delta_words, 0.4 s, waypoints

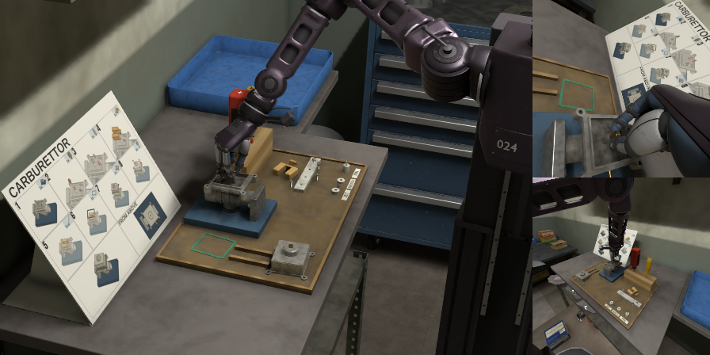R -56 978 1600, -1 100 0, -84 -1 -54, 0, tips 9 31 105, 16 47 106, 6 37 62, -8 33 56, -18 34 50. Base. Camera 2002, 1 53 85, 100 -1 0

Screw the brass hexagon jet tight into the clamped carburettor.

R right 0t505499500i496502500m500500499r500500500l500500500 B500500500
